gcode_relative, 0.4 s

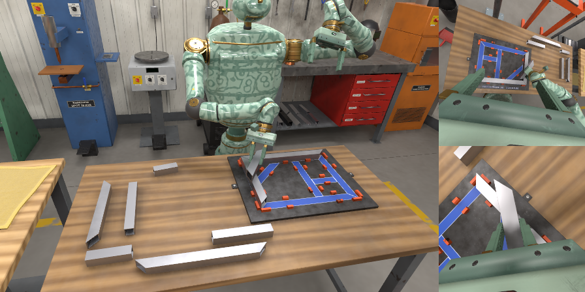R 499 -49 99, 37 -24 -89, -54 -84 0, 32. L 407 210 456, 51 -26 -82, -10 -97 24, 110. Base. Camera 1352 -378 739, -83 17 -54, 18 98 3

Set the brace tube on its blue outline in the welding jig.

T1 G91 G1 X-4.0 Y11.5 Z-2.1 A0.3 B0.1 C-0.5 S0.9
